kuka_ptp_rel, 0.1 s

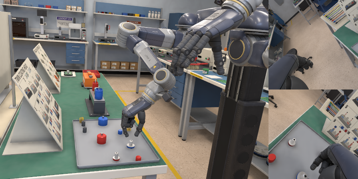R joints -6 88 -118 97 47 -77 118, 409 69 921, 0 -1 -100, 100 0 0, 11, tips 15 29 124, 15 65 125, 6 43 74, -10 40 66, -21 39 60. L joints 94 88 -46 112 94 -96 18, 361 381 1226, 0 0 -100, -100 0 0, 96, tips 15 12 123, 21 -106 124, 4 -106 125, -13 -107 122, -28 -104 102. Torso joints 645. Base. Camera 664 867 1314, -29 -92 -26, -96 28 8

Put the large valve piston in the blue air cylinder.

R: PTP_REL {A1 -0.13, A2 -0.57, A3 -0.29, A4 -0.36, A5 -0.51, A6 0.16, A7 0.18}
